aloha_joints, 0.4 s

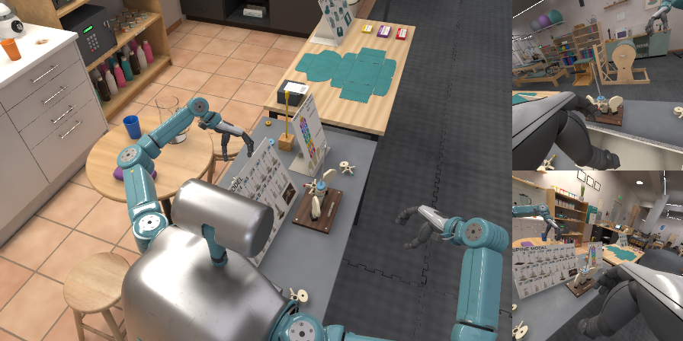R joints 114 73 -75 90 128 -79 -3, 488 -312 1117, -21 43 -88, 82 57 9, 58, tips 15 10 124, 24 83 125, 6 84 125. L joints 98 63 -69 79 120 -79 -11, 541 308 1030, -28 -36 -89, -79 62 0, 70, tips 15 -3 125, 24 -88 126, 6 -90 125. Torso joints 220. Base. Camera -221 -384 1988, 55 44 -71, 60 -80 -4
[1.712, 1.095, -1.199, 1.384, 2.096, -1.380, -0.198, 0.73, 0.015, -0.003, 0.125, 0.024, -0.088, 0.126, 0.006, -0.090, 0.125, 1.989, 1.266, -1.317, 1.575, 2.227, -1.375, -0.047, 0.61, 0.015, 0.010, 0.124, 0.024, 0.083, 0.125, 0.006, 0.084, 0.125, 0.220, 0.000, 0.000, 0.000]

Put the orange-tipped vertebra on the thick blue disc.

[1.601, 1.110, -1.241, 1.201, 2.208, -1.570, -0.662, 0.65, 0.015, -0.006, 0.125, 0.024, -0.085, 0.126, 0.006, -0.084, 0.125, 1.989, 1.266, -1.317, 1.575, 2.227, -1.375, -0.048, 0.61, 0.014, 0.010, 0.124, 0.024, 0.083, 0.125, 0.006, 0.083, 0.125, 0.220, 0.000, 0.000, 0.000]
